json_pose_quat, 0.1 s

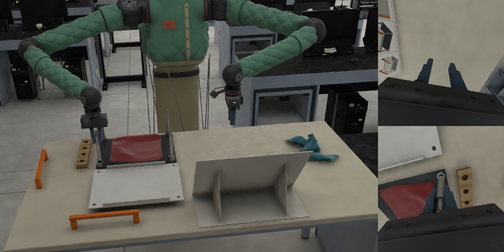R 667 -421 139, 1 0 -100, 0 -100 0, 17. L 734 173 227, 0 0 -100, -100 5 0, 38. Base. Camera 2310 -170 1029, -88 9 -46, 11 99 -2
{"right": {"position": [0.667, -0.421, 0.139], "rotation": [0.002, -1.000, -0.001, -0.003], "gripper": 0.017}, "left": {"position": [0.734, 0.173, 0.227], "rotation": [0.001, -0.690, 0.724, -0.001], "gripper": 0.038}, "base": [0.000, 0.000, 0.000]}

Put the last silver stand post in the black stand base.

{"right": {"position": [0.667, -0.421, 0.136], "gripper": 0.000}}
